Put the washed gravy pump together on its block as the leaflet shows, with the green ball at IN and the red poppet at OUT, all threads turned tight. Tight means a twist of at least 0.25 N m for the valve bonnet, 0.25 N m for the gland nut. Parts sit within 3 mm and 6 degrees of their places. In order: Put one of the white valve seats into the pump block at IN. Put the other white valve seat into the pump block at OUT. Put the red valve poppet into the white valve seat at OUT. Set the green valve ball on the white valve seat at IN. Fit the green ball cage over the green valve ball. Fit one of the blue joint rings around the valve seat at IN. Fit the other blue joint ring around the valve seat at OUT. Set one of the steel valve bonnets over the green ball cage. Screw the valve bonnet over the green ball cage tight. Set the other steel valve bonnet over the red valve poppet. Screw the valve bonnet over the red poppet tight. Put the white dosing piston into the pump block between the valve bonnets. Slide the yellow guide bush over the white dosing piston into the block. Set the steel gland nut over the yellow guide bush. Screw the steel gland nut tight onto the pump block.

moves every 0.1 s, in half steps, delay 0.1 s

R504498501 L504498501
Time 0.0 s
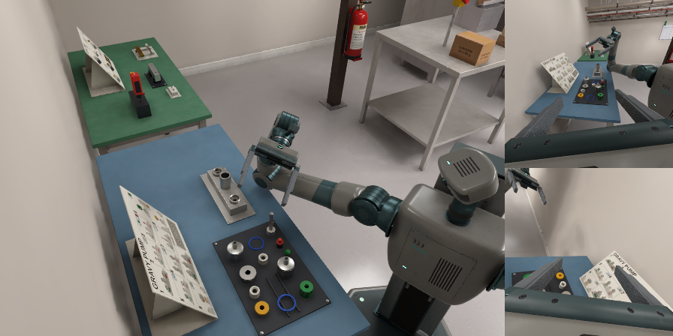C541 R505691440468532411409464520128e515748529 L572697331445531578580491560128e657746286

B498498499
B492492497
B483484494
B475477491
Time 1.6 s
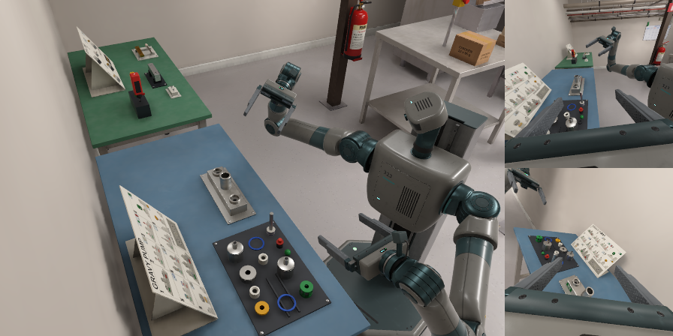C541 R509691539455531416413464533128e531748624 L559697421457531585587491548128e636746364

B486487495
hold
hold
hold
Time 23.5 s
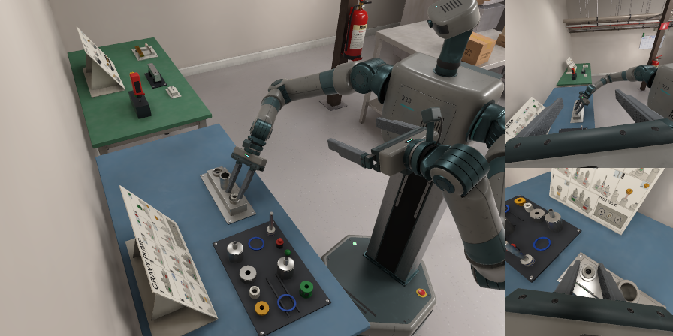C541 R481748498461576447419500559043e532704615 L558625426458531585588491547128e635674369

R521452403495470502500
R525458379492462504500
R529462368490458503500
R530466364490458503500
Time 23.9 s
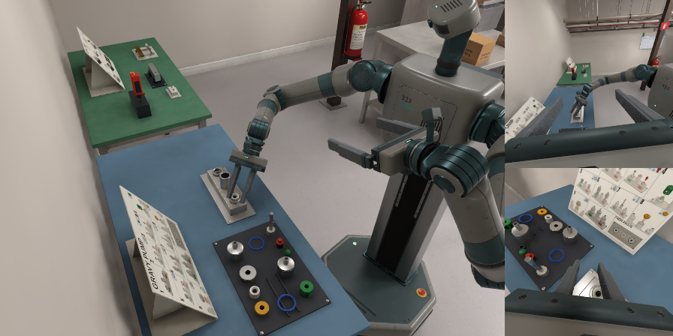C541 R484741480471573438409500542043e526708602 L558625426458531585588491547128e635674369

R532474365490458503500
R532484365490458503500
R531496367490458503500
R531508369490458503500
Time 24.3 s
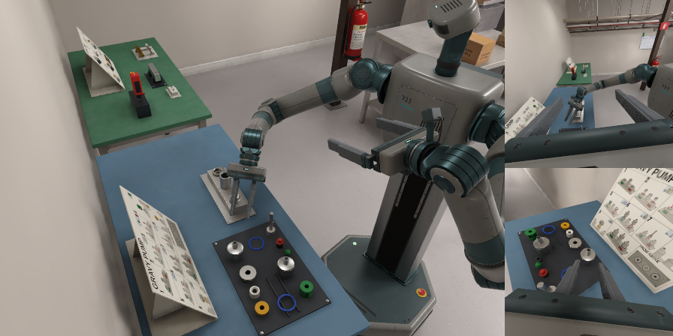C541 R488738460485570430402500521043e521712589 L558625426458531585588491547128e635674369

R531522373491458501500
R531534375491458501503
R531544375489460501500
R531550380490462499500
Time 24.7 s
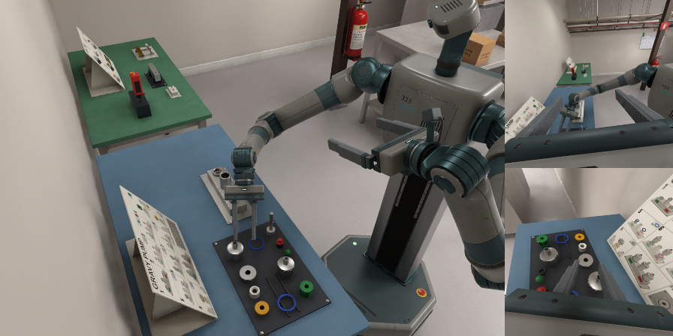C541 R493742438503566425400500496046e518716570 L558625426458531585588491547128e635674369

R529550387492464499500
R527544399494468500500
R523536417494472500500
R518526436496480501500
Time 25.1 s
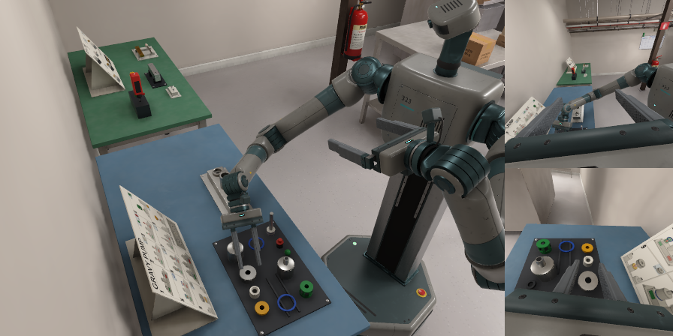C541 R498752417521562425404500473046e520719545 L558625426458531585588491547128e635674369

R513516458496486501500
R509508475498492499500
R503504491
hold
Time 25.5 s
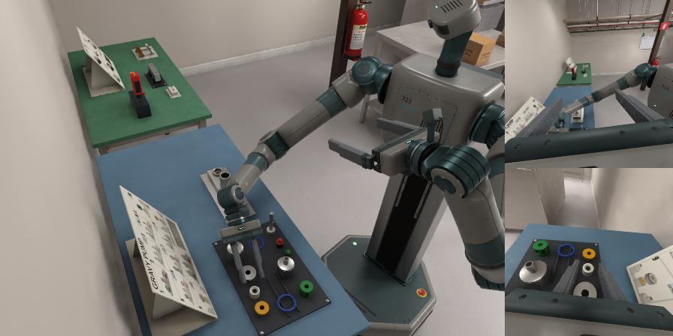C541 R499754411527561425406500466046e520719537 L559625426458531585588491547128e635674369

hold
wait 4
R499496504
hold
hold
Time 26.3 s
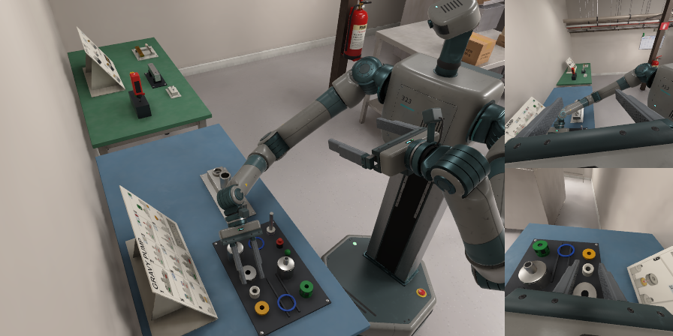C541 R499754411527561425406500467046e520719537 L559625426458531585588491547128e635674369

hold
R502498501
hold
R503500499
R505508493
R510518484
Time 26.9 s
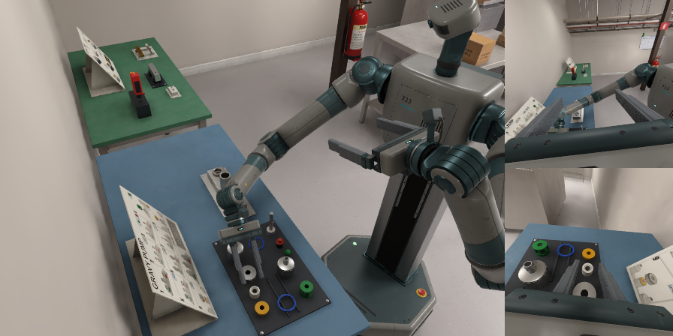C541 R499755411527561425406500467046e521719537 L558625426458531585588491547128e635674369

R512528477
R513536475
R511532481
R507526492
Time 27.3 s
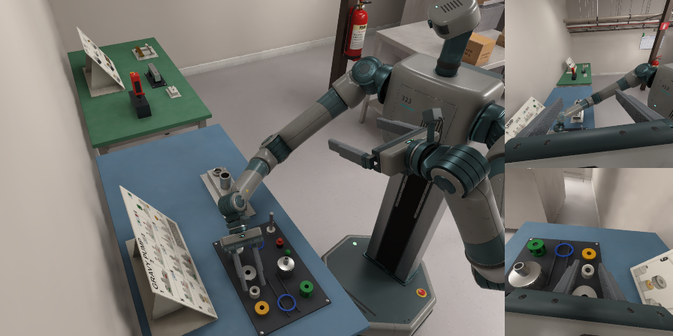C541 R501760407527561425406500467046e523720533 L559625426458531585588491547128e635674369

hold
R502504501
hold
hold
R502498501
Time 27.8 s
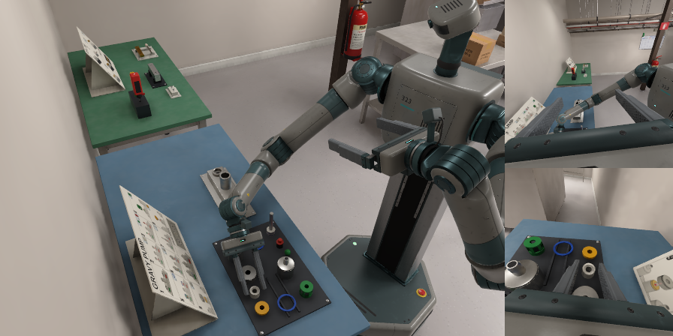C541 R501762406527561425406500467046e523721532 L559625426458531585588491547128e635674369

hold
R501498503499500502460
R501498503499500502460
R501498503500500500460
R502498501500500500490
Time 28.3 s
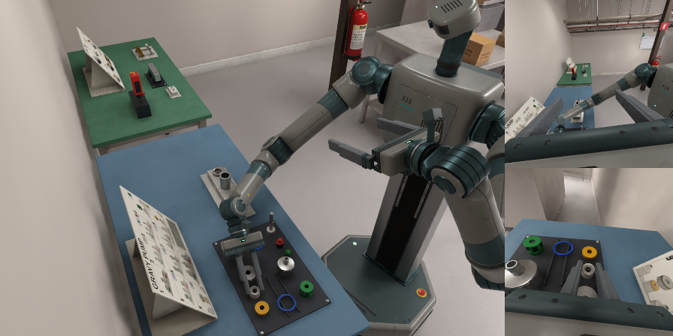C541 R501762406526561425406500467031e523721532 L559625426458531585588491547128e635674369

R502490501500500500490
R502476501500500500490
R500452506500502500500
R499430516500504500500
R491414537500508500500
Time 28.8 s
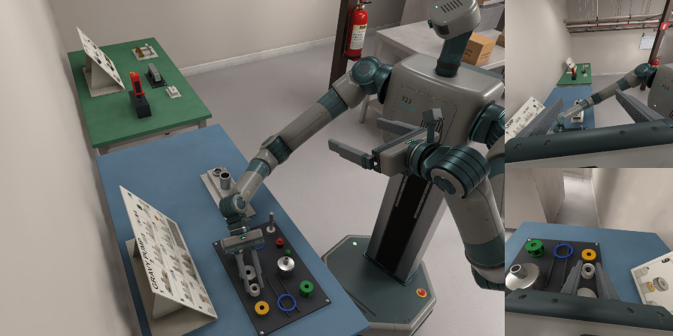C541 R501756407526561425405500468031e521719534 L558625426458531585588491547128e635674369

R483408560500514500500
R478406581498520499500e477486585
R474408595498524499500
R471414602498526499500
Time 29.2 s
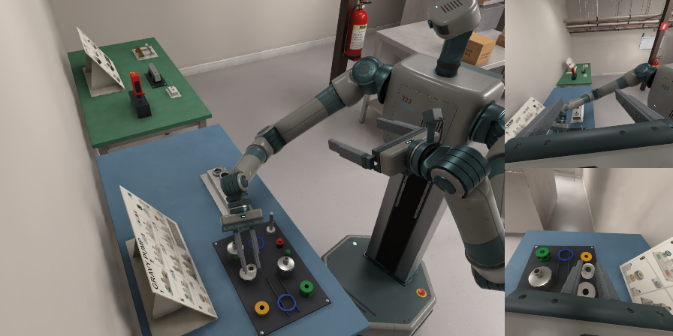C541 R497741419517561423402500478031e517716549 L558625426458531585588491547128e635674369

R469424608500528500500
R470440612500528500500
R468454618500530500500
R466468624499532497500
